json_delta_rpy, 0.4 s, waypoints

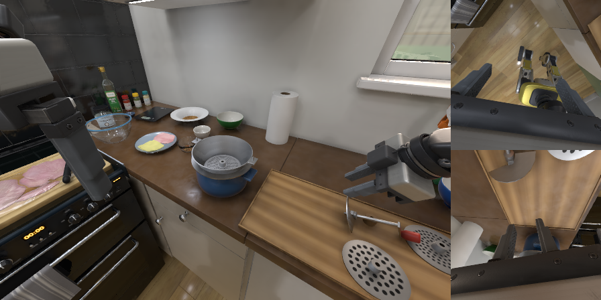R 378 -301 1081, 43 21 -88, -82 49 -29, 34. L 249 177 1232, 0 0 -100, 0 -100 0, 110. Base. Camera 128 -4 1354, 82 -4 -57, -4 -100 0

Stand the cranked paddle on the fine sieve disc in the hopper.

{"right": {"position": {"x": -75.1, "y": -135.9, "z": -44.8}, "rotation": {"roll": 7.0, "pitch": -11.0, "yaw": 0.3}}, "left": {"position": {"x": -0.2, "y": 0.1, "z": 0.0}, "rotation": {"roll": 0.1, "pitch": -0.1, "yaw": 0.0}}}
